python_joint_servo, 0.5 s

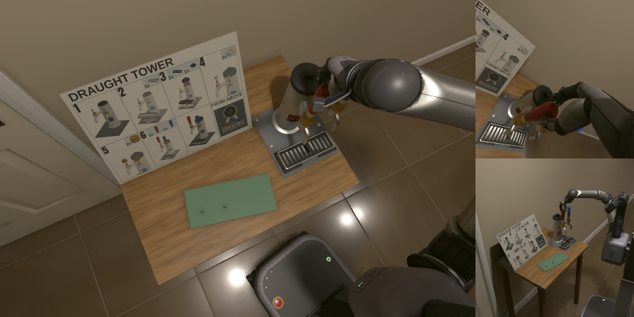R joints 153 25 58 83 -72 -91 76, 499 -101 1143, -1 1 -100, 84 -54 -1, 25, tips 11 20 104, 20 58 105, 5 58 105, -8 34 49. Torso joints 646. Base. Camera 371 255 1668, 21 -24 -95, -60 -80 7
arm.servo_j([2.672, 0.428, 1.007, 1.449, -1.252, -1.592, 1.321])
arm.gripper.move(0.025)
arm.move_thumb(0.011, 0.020, 0.104)
arm.move_index(0.020, 0.058, 0.105)
arm.move_middle(0.005, 0.058, 0.105)
arm.move_ring(-0.008, 0.034, 0.049)
torso.move(0.646)
base.move(0.000, 0.000, 0.000)

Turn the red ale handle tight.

arm.servo_j([2.669, 0.323, 0.957, 1.365, -1.223, -1.701, 1.500])
arm.gripper.move(0.031)
arm.move_thumb(0.011, 0.017, 0.104)
arm.move_index(0.020, 0.062, 0.105)
arm.move_middle(0.005, 0.062, 0.105)
arm.move_ring(-0.008, 0.034, 0.050)
